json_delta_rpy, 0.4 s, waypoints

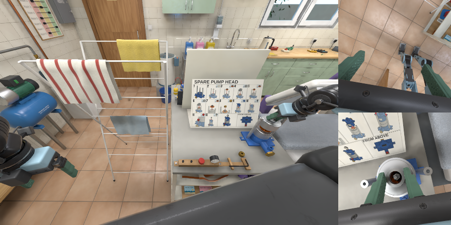R 371 -617 174, 45 -12 -88, -25 -97 0, 34. L 321 296 180, 0 0 -100, 0 -100 0, 110. Base. Head -14 41. Camera 102 -21 565, 73 -19 -66, -25 -97 0

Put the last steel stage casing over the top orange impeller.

{"right": {"position": {"x": -0.5, "y": 0.5, "z": -31.0}, "rotation": {"roll": -0.1, "pitch": -0.1, "yaw": 0.0}, "grip": 0.22}, "left": {"position": {"x": -0.1, "y": 0.0, "z": -0.1}}, "base": {"forward": -0.1, "left": -0.2, "turn_left": 0.0}}
